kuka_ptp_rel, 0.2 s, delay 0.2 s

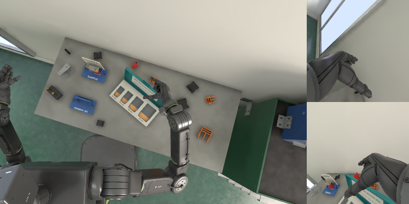R joints -15 44 38 127 84 -63 48, 430 -324 1073, 30 82 -48, 94 -33 2, 55, tips 13 -8 104, 13 83 106, 5 36 63, -8 33 55, -18 33 50. L joints -5 15 14 139 22 -55 103, 495 263 1063, 79 -62 -2, -59 -76 28, 81, tips 13 10 103, 18 -89 104, 3 -89 105, -11 -90 102, -24 -88 86. Torso joints 733. Base. Camera 239 -324 1911, 15 -2 -99, 0 -100 2

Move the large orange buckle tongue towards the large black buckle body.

R: PTP_REL {A1 -4.16, A2 5.12, A3 1.86, A4 -3.33, A5 4.89, A6 -1.26, A7 -8.91}
R: GRIP(54.7)
L: PTP_REL {A1 0.05, A2 0.02, A3 0.02, A4 0.07, A5 0.01, A6 -0.11, A7 0.04}
